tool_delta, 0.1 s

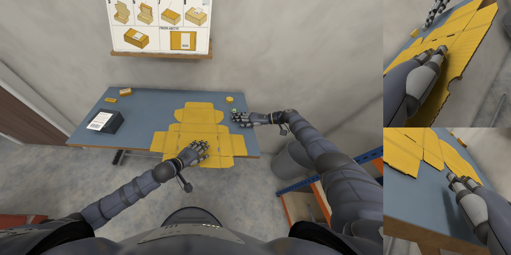R 318 614 475, -32 94 11, -89 -34 30, 29, tips 55 104 74, 27 143 97, 4 153 102, -18 145 97, -40 121 88. L 17 625 272, 22 95 23, -64 32 -70, 31, tips 55 -104 74, 26 -144 96, 3 -155 100, -18 -146 97, -40 -124 85. Base. Head 0 52. Camera 1431, 0 79 62, 100 0 0

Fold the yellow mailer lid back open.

R499500500500500500499t500500500m501500500r500499501l500501498 L502504504497500500485t500500500i501500501m503509509r500501501l500499500 B500500500 E500500
